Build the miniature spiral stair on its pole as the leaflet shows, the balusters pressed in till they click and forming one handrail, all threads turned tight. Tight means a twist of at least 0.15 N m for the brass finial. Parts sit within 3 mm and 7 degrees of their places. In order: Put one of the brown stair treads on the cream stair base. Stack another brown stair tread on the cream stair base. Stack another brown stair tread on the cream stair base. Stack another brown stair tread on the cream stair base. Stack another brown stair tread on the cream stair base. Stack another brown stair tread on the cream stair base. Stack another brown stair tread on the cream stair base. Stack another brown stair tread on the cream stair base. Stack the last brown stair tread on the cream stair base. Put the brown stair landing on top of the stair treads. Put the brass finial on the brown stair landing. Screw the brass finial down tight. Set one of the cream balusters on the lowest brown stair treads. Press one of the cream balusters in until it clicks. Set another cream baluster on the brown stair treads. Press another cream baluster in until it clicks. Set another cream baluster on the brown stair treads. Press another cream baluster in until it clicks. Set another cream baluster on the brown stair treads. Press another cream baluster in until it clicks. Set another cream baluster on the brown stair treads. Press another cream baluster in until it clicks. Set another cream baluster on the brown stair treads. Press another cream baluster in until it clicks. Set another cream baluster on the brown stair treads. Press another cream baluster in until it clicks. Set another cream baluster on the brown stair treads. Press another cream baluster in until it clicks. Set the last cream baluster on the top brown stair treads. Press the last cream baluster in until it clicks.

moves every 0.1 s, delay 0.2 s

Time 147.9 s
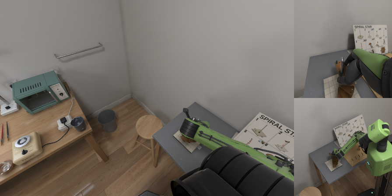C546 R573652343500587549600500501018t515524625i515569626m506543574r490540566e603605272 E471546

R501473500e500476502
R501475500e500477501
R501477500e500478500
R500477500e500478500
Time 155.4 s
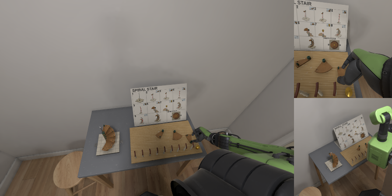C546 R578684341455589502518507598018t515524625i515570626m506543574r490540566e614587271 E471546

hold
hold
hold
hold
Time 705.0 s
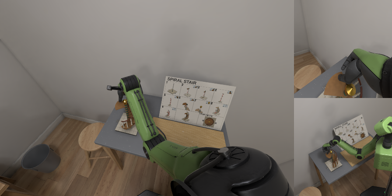C546 R462625373472596496482499598007t515531624i516563625m506543574r490540565e511621300 E471546

hold
Rr501500503
hold
R497508498
R497509498
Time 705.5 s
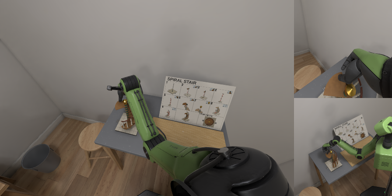C546 R462625373472596496482499598007t515531624i516563625m506543574r490540565e511621300 E471546

R497510498
R497511497
R497511497r499501503
hold
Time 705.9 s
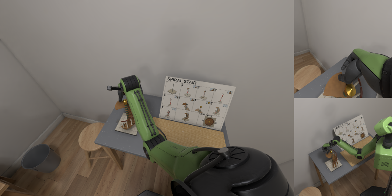C546 R462625373472596496482499598007t515531624i516563625m506543574r491540565e511622300 E471546

Rm500501500
hold
Rr500500504
hold
R496508498
R496502498e499494495
R496492498m500499500e499485495
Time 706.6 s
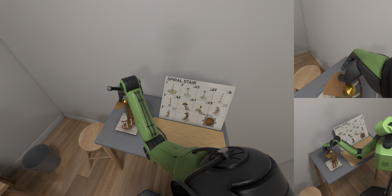C546 R462625373472596496482499598008t515531624i516563625m506544574r490540566e512622300 E471546

R496481498e498478497
R497474498r500500499e497476500
R498474498r500500498e498477501
R499478499r500500497e499479500
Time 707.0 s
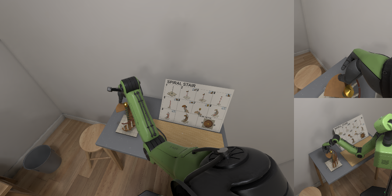C546 R461626372472596495482500598007t515531624i516563625m506543574r490540569e511622299 E471546

R499483500e500480499
R499489500r500500499e501484497
hold
R500500500
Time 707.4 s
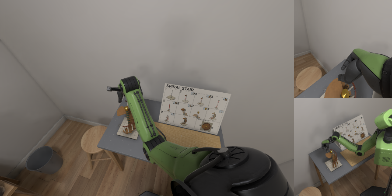C546 R461627372472596494482500598007t515531624i516563625m506543574r490540566e511622298 E471546

hold
hold
hold
B500500495
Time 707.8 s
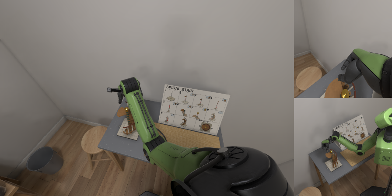C546 R461628372472596494482500598007t515531624i516563625m506543574r490540566e511622298 E471546

B500500483
B500500469
R501500500 B500500465
B500500475
